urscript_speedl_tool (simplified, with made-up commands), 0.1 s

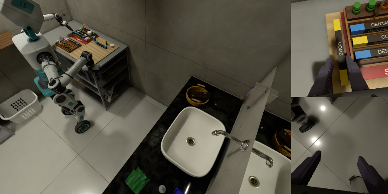R -423 974 906, 0 100 0, 100 0 2, 87. L -984 1101 1934, 28 88 38, 81 0 -59, 31. Base. Camera 2007, 1 80 60, 100 -1 0

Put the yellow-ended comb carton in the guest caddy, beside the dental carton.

right: speedl(in_tool([0.000, 0.000, 0.000, 0.00, 0.00, 0.00]), a=5)
right: rq_move(83)
left: speedl(in_tool([0.000, 0.000, 0.000, 0.00, 0.00, 0.00]), a=5)
left: rq_move(196)
set_base([0.000, 0.000, 0.00])
